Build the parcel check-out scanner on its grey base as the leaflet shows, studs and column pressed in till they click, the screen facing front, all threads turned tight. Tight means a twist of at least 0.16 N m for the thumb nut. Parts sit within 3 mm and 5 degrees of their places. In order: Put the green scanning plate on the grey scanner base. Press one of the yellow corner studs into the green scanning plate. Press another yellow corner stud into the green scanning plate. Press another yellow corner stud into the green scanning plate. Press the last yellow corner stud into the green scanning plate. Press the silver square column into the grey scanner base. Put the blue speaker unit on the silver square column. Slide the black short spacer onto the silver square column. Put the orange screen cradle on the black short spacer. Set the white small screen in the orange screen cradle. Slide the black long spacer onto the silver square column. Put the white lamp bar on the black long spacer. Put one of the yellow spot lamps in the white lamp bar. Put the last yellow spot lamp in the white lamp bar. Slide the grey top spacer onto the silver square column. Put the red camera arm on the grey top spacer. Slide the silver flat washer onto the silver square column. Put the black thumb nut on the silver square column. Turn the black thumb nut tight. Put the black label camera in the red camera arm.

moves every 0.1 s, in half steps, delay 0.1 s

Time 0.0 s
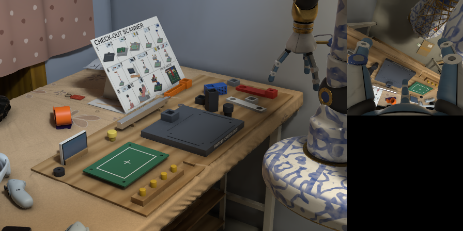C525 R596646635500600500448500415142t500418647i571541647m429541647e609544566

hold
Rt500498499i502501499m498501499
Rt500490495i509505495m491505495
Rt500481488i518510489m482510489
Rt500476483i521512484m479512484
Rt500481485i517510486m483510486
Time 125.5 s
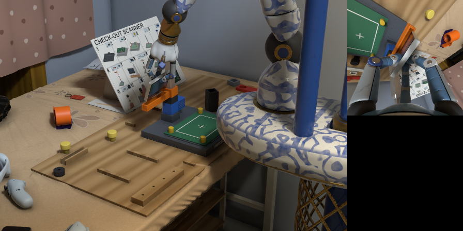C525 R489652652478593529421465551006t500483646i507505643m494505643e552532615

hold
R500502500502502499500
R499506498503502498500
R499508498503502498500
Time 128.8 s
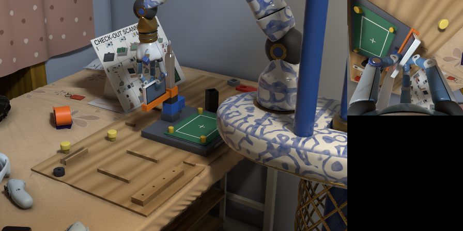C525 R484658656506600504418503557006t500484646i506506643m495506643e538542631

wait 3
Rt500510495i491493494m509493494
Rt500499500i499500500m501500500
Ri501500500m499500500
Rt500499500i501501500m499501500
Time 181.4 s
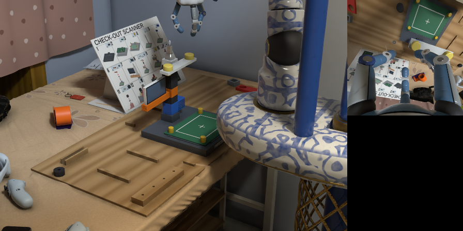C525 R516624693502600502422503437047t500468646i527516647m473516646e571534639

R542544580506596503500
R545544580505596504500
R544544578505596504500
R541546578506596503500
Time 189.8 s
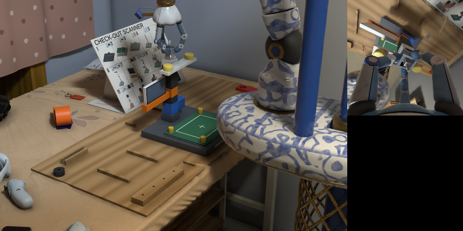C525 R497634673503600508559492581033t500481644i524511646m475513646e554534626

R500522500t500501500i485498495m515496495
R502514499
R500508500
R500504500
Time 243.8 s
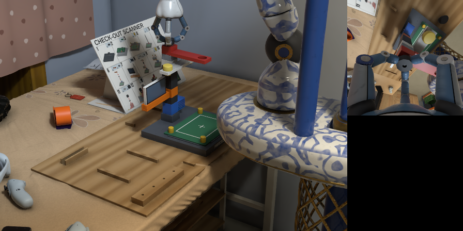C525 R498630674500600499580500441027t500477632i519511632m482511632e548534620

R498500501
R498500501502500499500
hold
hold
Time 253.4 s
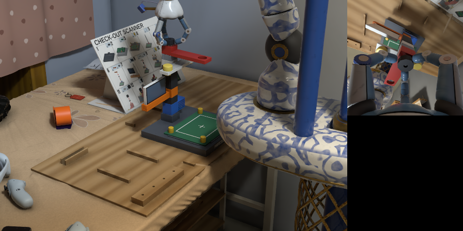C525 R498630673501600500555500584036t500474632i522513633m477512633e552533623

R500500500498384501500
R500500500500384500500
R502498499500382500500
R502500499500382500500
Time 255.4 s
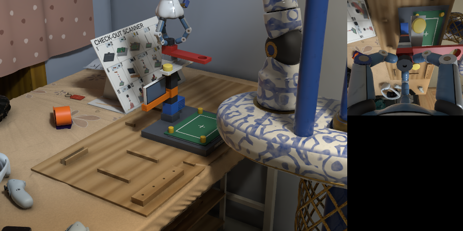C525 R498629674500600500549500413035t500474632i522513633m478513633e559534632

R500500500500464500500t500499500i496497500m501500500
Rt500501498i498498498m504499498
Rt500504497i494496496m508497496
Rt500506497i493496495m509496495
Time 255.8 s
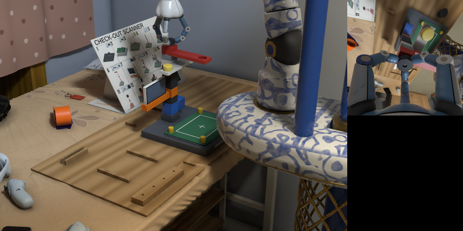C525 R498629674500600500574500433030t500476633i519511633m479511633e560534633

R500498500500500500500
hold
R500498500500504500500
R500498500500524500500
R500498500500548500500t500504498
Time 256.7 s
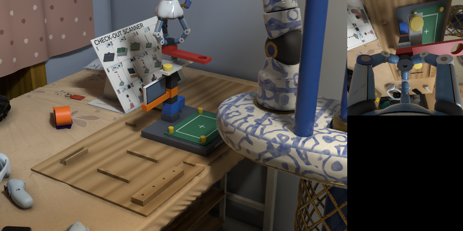C525 R498630674500600500520500402027t500478632i519510632m481511632e559534632

R502498499500614500500i490494494
R502498499500614500500m511494494
R502498499500614500500
R502498499500614500500
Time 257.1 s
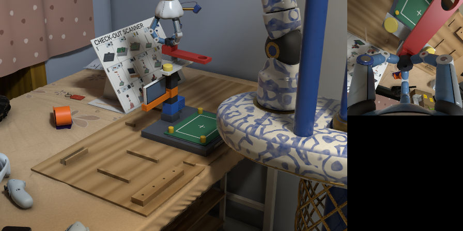C525 R498630674500600500441500419027t500478632i518510632m481510632e557533630

R502500499500614500500
R502500499500614500500
R502498499500614500500
R502498499500614500500
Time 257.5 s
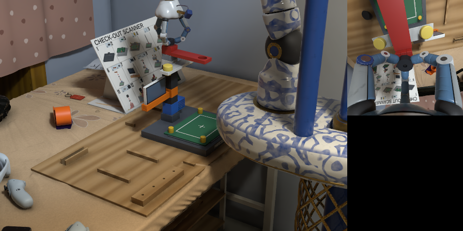C525 R498630674500600500401500488027t500478632i519510632m481511632e556533628

R502500499500614500500
R501500497500614500500
R501500497500614500500
R501500497500614500500
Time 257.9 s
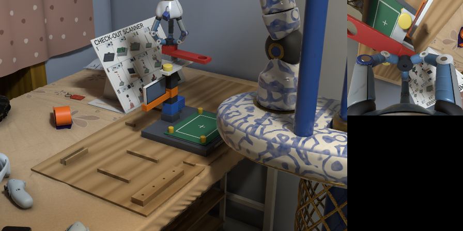C525 R498630674500600500424500565027t500478632i519510632m481511632e554533626

R501500497500614500500
R499500498501614502500
R499500498501614502500
R499500498500614500500
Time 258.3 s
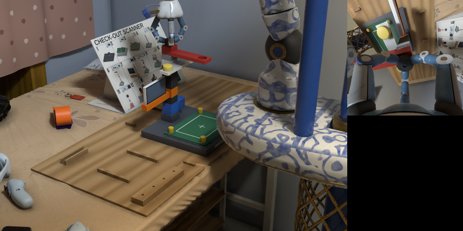C525 R498630674500600500497500600027t500478632i519510632m481511632e553533625

R499500498500612500500i489495493m510493493
R500500500500614500500
R500500500500614500500
R500500500500614500500
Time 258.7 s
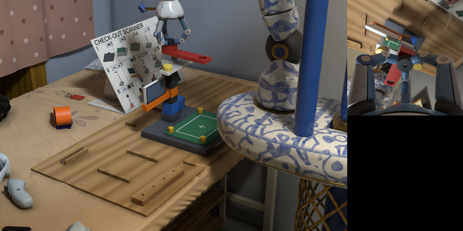C525 R498630674500600499572501570027t500478632i518510632m481510632e551534623

R500500500502614499500
R500500500502614499500
R500500500500616500500
R500500500500610500500
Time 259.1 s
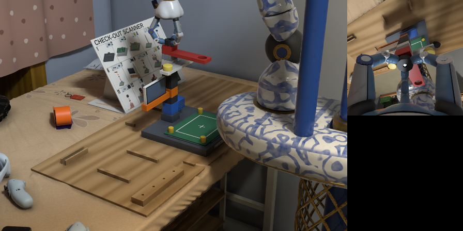C525 R498630674500600499600500495027t500478632i518510632m481510632e549534621

R500500500500592500500
R500500500502566499500
R500500500502536499500
Rt500505497i491496495m508495494
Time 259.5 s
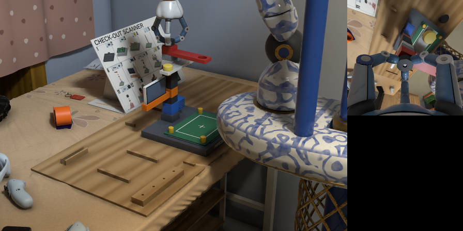C525 R498630674500600500580500440027t500477632i518510632m481510632e548534619

Rt500504498i493497496m507496496
hold
Rt500503499i494498497m505497497
Rt500501499i498499499m502499499
R501498502500496500500t500499500i501500500m499500500
R500500500500492500500t500499500i501500500m499500500
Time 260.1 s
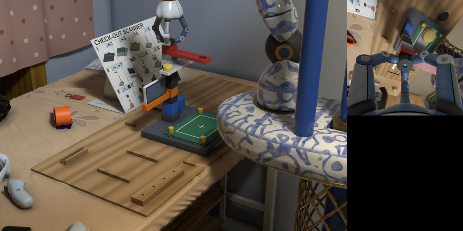C525 R498630674500600500578500438028t500477632i519510632m481510632e548534619

R500500500500482500500t500498500i501501500m499501500
R500500500499446498500t500497500i502501500m498501500
R500500500499408498500m498502500
R498500501498386501500t500499500
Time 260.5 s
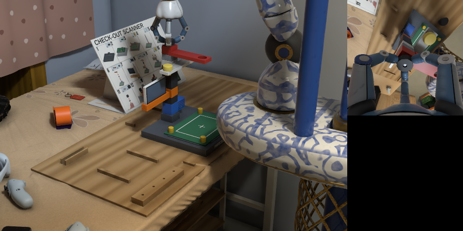C525 R498630674500600500589500454032t500475632i520512632m479511633e548534620

R500498500498382501500
R500498500500384500500i501501500
R500500500500384500500
R500500500500384500500
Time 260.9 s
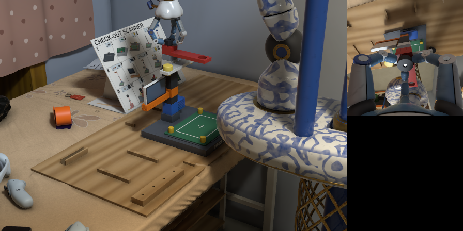C525 R498630674500600500594500535035t500474632i522512632m477512633e550534622

R500500500500382500500m500501500
R502500499498384501500
R502500499498384501500
R500498500500384500500
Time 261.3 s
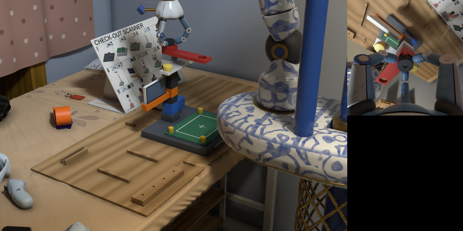C525 R498630673500600500536500593036t500474632i522513632m477513633e552534624

R500498500500384500500
R500500500500384500500
R500500500500382500500
R500500500500382500500
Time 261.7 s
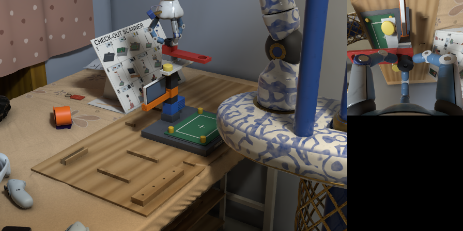C525 R498630673500600500454500589036t500474632i522513632m477513633e554533625

R503500501499384498500
R503500501499384498500
R500498500500382500500
R500498500500382500500
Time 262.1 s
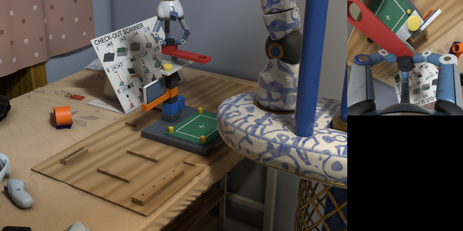C525 R498630673500600499403500524036t500474632i522513632m477513633e555533627

R500500500500382500500
R501500502500384500500
R501500502500384500500
R500500500500384500500
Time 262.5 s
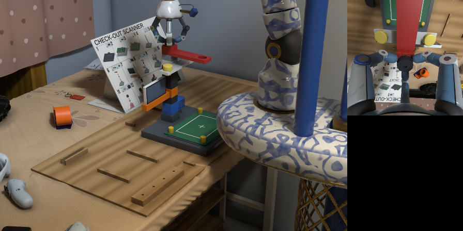C525 R498630674500600500418500442036t500474632i522513632m477513633e557533629

R500500500500384500500
R500500500500384500500
R500500500500384500500
R500500500500384500500
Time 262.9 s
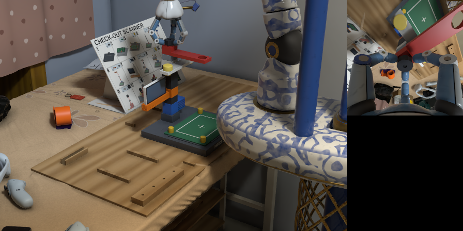C525 R498630674500600500489500401036t500474632i522513632m477513633e558534631

R500500500500388500500t500503500i498499500m502498500
R500498500500406500500t500505500i496498500m504497500
R500498500500432500500m504497500
R501500502500464500500t500499500i496498500m505498500
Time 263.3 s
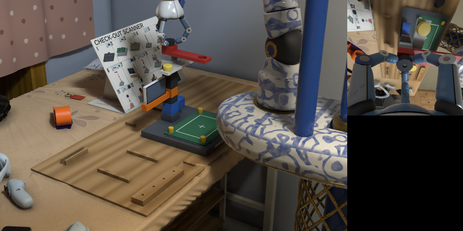C525 R498630674500600500562500422032t500476632i521512632m479512633e559534633

R500500500500488500500t500499500i498499500m501500500
Rt500502498i496498498m505498497
Rt500507497i493496495m508496495
Rt500509496i490494493m511494493
hold
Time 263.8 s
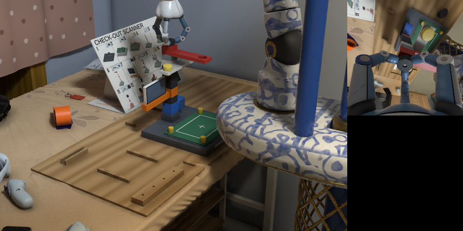C525 R498630674500600500574500433028t500477632i518511632m481510632e560534633

R500498500500504500500t500504498i493496496m508496496
R500498500500522500500i494496496m507496496
R500498500500548500500
R500500500500578500500
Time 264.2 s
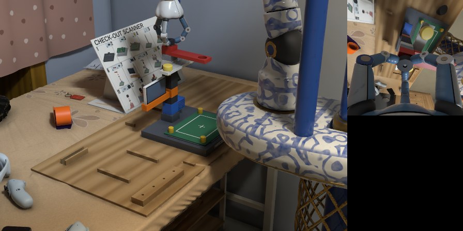C525 R498630674500600500566500425028t500477632i519510632m481511632e560534633

R500500500500600500500i492497496
R502500499500612500500t500505497i491496495m508494495
R502500499500614500500t500506497i490495495m509493494
R500500500500616500500i490495494m510493494
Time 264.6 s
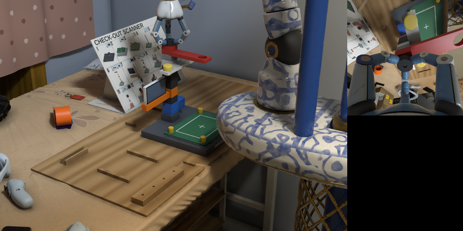C525 R498630674500600500500500400027t500478632i519510632m481511632e558534631

R500500500500614500500
R500500500500614500500
R500500500500614500500
R500500500500614500500
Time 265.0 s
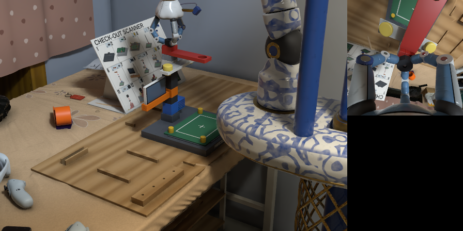C525 R498630673500600500426500433027t500477632i519510632m481511632e557533629

R500500500500614500500
R500500500500612500500
R502500499500612500500
R502500499500614500500
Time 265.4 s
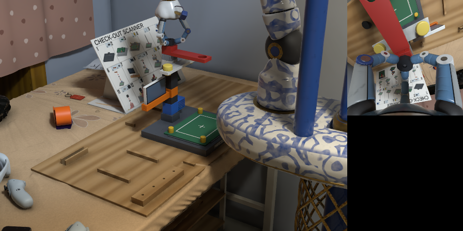C525 R498630673500600500400500509027t500478632i519510632m481511632e555533627

R502500499500614500500
R502500499500614500500
R502500499500614500500
R502500499500614500500
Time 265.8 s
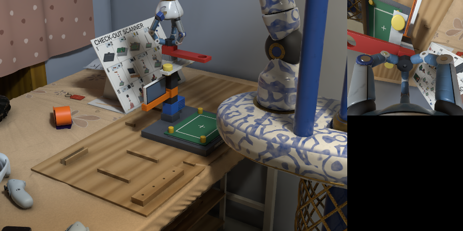C525 R498630674500600500439500579027t500478632i519510632m481511632e554533626

R502500499500614500500
R502500499500612500500i489496494m509492494
R500500500500614500500
R501500497500616500500t500506497i487499494m507490494
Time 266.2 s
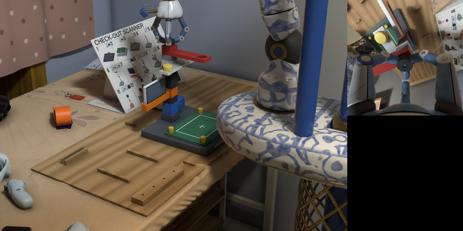C525 R498630674500600500517501599027t500478632i520507632m483512632e552534624

R501500497500610500500
R500500500500486500500i486502494m506487494
Ri485503494m505485493
hold
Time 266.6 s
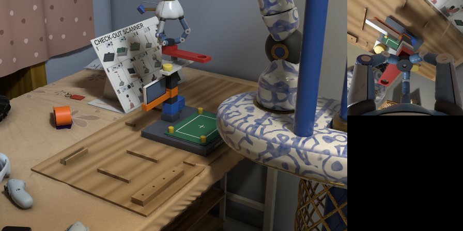C525 R497630674500600499544501590027t500478632i519508632m481512632e551534623

hold
hold
R503500498500506500500
R503500498500514500500
